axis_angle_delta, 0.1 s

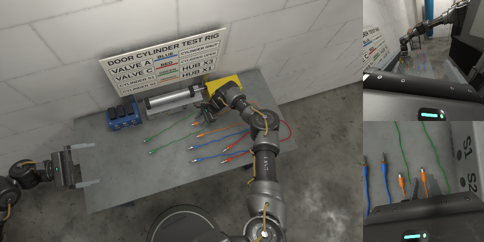R 585 -369 902, 5 52 -86, 100 -9 0, 28. L 488 94 1282, -27 -96 -10, -91 28 -30, 110. Base. Camera 231 -115 2052, 32 -14 -94, -44 -90 -1

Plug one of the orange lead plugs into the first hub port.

right position: 0.0 1.1 -2.1; rotation: -0.10 0.07 -0.99 0.6
left position: 0.0 0.0 0.0
base: 0.0 0.0 0.0
